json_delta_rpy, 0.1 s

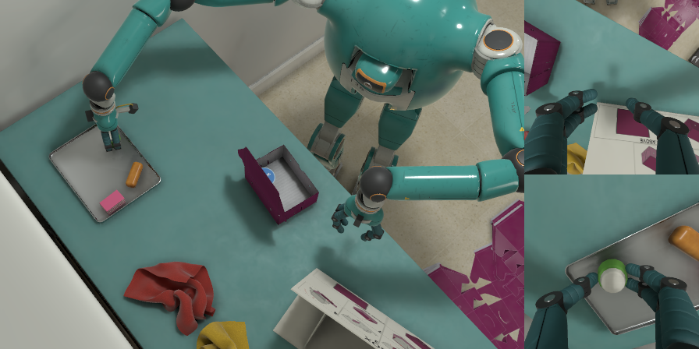R 519 -590 38, 4 -2 -100, 75 66 2, 36, tips 0 -27 145, 12 27 146, -12 26 146. L 527 95 133, 9 -1 -100, 7 100 0, 40, tips 0 29 145, 12 -28 147, -12 -28 146. Base. Camera 1135 68 1624, -39 -14 -91, -42 91 4

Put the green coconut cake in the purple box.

{"right": {"position": {"x": 0.0, "y": 0.0, "z": 9.3}, "grip": 0.17}}
